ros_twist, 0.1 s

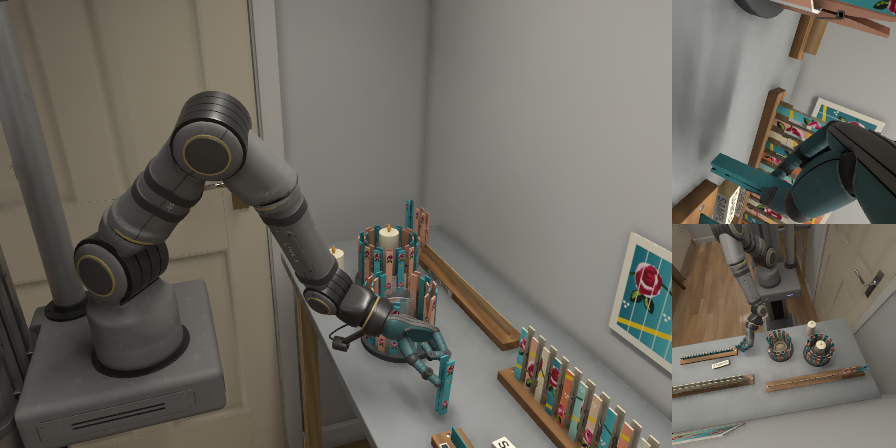R 490 -196 78, 18 -85 -50, 98 21 0, 2, tips 14 29 104, 15 49 105, 6 38 52. Base. Camera 158 -752 634, 27 86 -43, 95 -30 -2

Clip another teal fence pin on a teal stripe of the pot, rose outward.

twist: {linear: {x: 0.004, y: 0.001, z: -0.020}, angular: {x: -0.02, y: -0.13, z: 0.00}}
gripper: {position: 0.000}
thumb: {thumb_x: 0.000, thumb_y: 0.000, thumb_z: 0.000}
index: {index_x: 0.000, index_y: 0.000, index_z: 0.000}
middle: {middle_x: 0.000, middle_y: 0.000, middle_z: 0.000}
cmd_vel: {linear: {x: 0.000, y: 0.000}, angular: {z: 0.00}}
